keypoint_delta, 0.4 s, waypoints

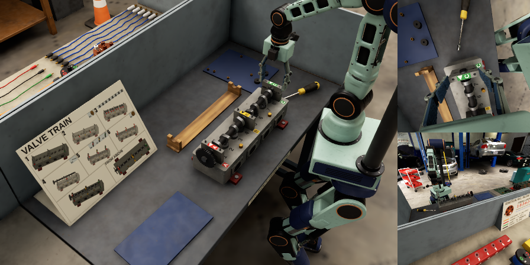R 289 974 1219, 1 100 -1, 80 -1 -60, 83. Base. Camera 1140, 0 72 70, 100 0 0

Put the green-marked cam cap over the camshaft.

R500510500508500495492500505 B500500500
